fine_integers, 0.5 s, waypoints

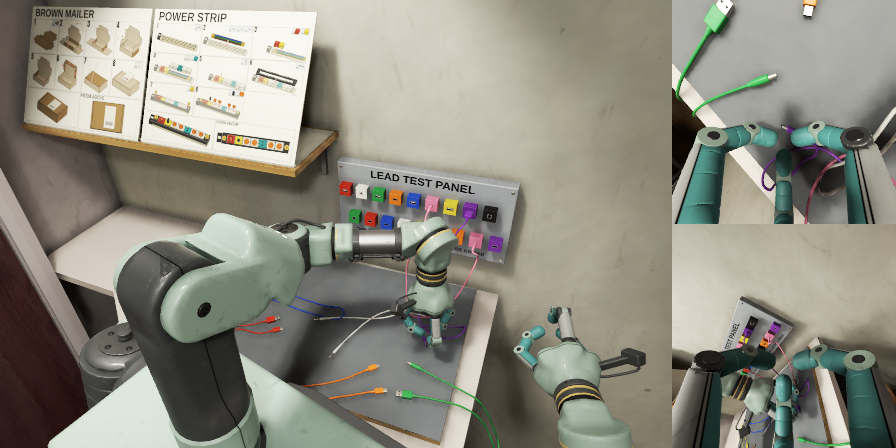R 556 -161 205, 88 45 -12, -11 -6 -99, 22, tips 0 -19 133, 17 10 132, -16 9 132. L 556 55 40, -9 -8 -99, -18 98 -6, 18, tips 0 17 133, 14 -8 132, -15 -9 132. Base. Camera -78 -221 799, 65 52 -56, 60 -80 -6
55628,-16073,20493,-15052,9160,-8142,2202,0,-1880,13263,1682,972,13226,-1636,927,13236,55604,5486,3985,2669,-30260,1101,1781,0,1707,13266,1429,-819,13238,-1481,-869,13235,0,0,0

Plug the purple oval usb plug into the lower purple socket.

55631,-16077,20492,-15051,9162,-8142,2213,0,-1890,13272,1688,987,13219,-1683,945,13263,54986,5783,1265,2815,-30275,1047,1790,0,1681,13219,1450,-840,13255,-1508,-875,13251,-1,6,-3
